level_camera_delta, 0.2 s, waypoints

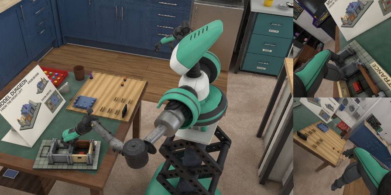R 155 940 1631, -1 100 0, -97 -1 23, 96, tips 15 -12 123, 21 106 124, 4 106 125, -13 107 122, -28 104 102. L -349 1153 1030, -8 100 0, 100 8 -1, 5, tips 15 -39 123, 23 -59 125, 6 -59 125, -10 -43 56, -22 -42 51. Base. Camera 1255, 2 62 78, 100 -4 0

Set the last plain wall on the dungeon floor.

R500500500t500500500i500500500 L500516500500500500495t500487495i499506498m500507497r500500500l501501501 B500500500
